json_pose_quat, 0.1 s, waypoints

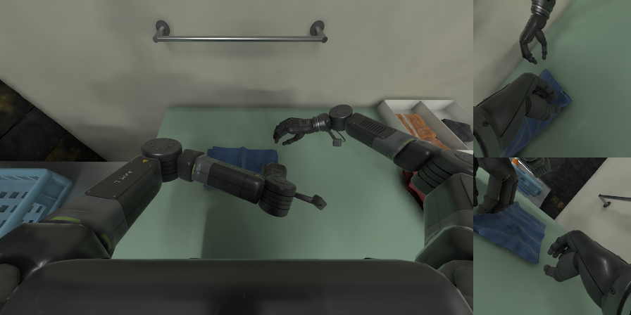R 504 -189 53, 4 43 -90, 7 90 43, 24, tips 15 28 124, 21 66 125, 4 67 125, -13 67 122, -28 69 109. L 315 -137 46, 7 -1 -100, -96 27 -7, 9, tips 15 -35 124, 21 -60 125, 4 -58 125, -13 -60 121, -28 -61 109. Base. Head 0 54. Camera 83 -3 573, 55 0 -84, 0 -100 0
{"right": {"position": [0.504, -0.189, 0.053], "rotation": [0.012, 0.040, 0.975, 0.219], "gripper": 0.024, "thumb": [0.015, 0.028, 0.124], "index": [0.021, 0.066, 0.125], "middle": [0.004, 0.067, 0.125], "ring": [-0.013, 0.067, 0.122], "little": [-0.028, 0.069, 0.109]}, "left": {"position": [0.315, -0.137, 0.046], "rotation": [0.025, -0.603, 0.797, -0.027], "gripper": 0.009, "thumb": [0.015, -0.035, 0.124], "index": [0.021, -0.060, 0.125], "middle": [0.004, -0.058, 0.125], "ring": [-0.013, -0.060, 0.121], "little": [-0.028, -0.061, 0.109]}, "base": [0.000, 0.000, 0.000], "head": [0.000, 0.951]}

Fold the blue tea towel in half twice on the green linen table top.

{"right": {"rotation": [0.013, 0.039, 0.976, 0.213], "middle": [0.004, 0.066, 0.125], "little": [-0.027, 0.068, 0.109]}, "left": {"position": [0.313, -0.137, 0.044], "rotation": [0.032, -0.608, 0.793, -0.040], "gripper": 0.020, "thumb": [0.015, -0.030, 0.124], "index": [0.021, -0.063, 0.125], "middle": [0.004, -0.063, 0.125], "ring": [-0.013, -0.064, 0.121], "little": [-0.028, -0.065, 0.109]}, "head": [-0.015, 0.940]}
